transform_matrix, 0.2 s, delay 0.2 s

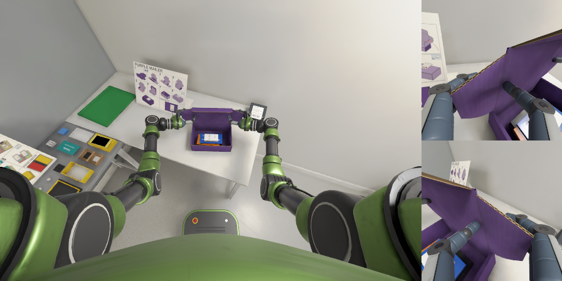R 700 -141 180, 79 52 -32, 55 -83 0, 40, tips 0 -29 145, 12 29 146, -12 28 146. L 707 124 180, 76 -57 -31, -60 -80 -1, 39, tips 0 27 145, 12 -28 146, -12 -28 146. Base. Head 0 60. Camera 103 0 906, 50 0 -87, 0 -100 0
right matrix: 0.264 0.553 0.790 0.700 0.175 -0.833 0.525 -0.141 0.949 0.000 -0.316 0.180; gripper: 0.040; thumb: 0.000 -0.029 0.145; index: 0.012 0.029 0.146; middle: -0.012 0.028 0.146
left matrix: 0.246 -0.602 0.759 0.707 -0.195 -0.798 -0.570 0.124 0.949 -0.008 -0.314 0.180; gripper: 0.039; thumb: 0.000 0.027 0.145; index: 0.012 -0.028 0.146; middle: -0.012 -0.028 0.146
base: 0.000 0.000 0.000
head: -0.002 1.046

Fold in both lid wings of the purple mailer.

right matrix: 0.298 0.283 0.912 0.688 0.089 -0.959 0.269 -0.137 0.950 0.001 -0.311 0.180; gripper: 0.031; thumb: 0.000 -0.024 0.144; index: 0.012 0.024 0.145; middle: -0.012 0.024 0.145
left matrix: 0.288 -0.343 0.894 0.695 -0.115 -0.939 -0.323 0.121 0.951 -0.010 -0.310 0.180; gripper: 0.025; thumb: 0.000 0.020 0.143; index: 0.012 -0.021 0.145; middle: -0.012 -0.021 0.145
